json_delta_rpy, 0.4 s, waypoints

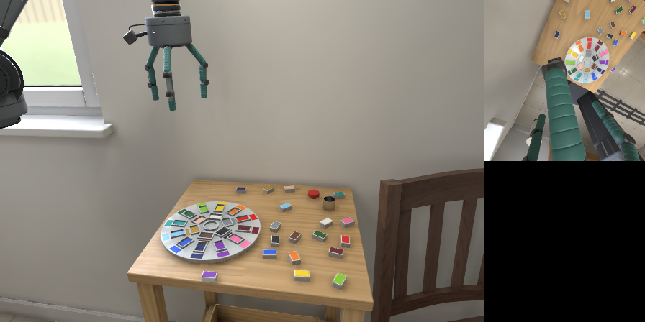R 582 -106 298, 0 0 -100, 0 -100 0, 128. Base. Camera -59 -659 500, 79 46 -41, 49 -87 -4

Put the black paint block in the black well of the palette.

{"arm": {"position": {"x": 0.1, "y": -0.8, "z": -0.1}, "rotation": {"roll": -0.1, "pitch": 0.1, "yaw": 0.0}}, "base": {"forward": 82.9, "left": 27.0, "turn_left": -13.8}}
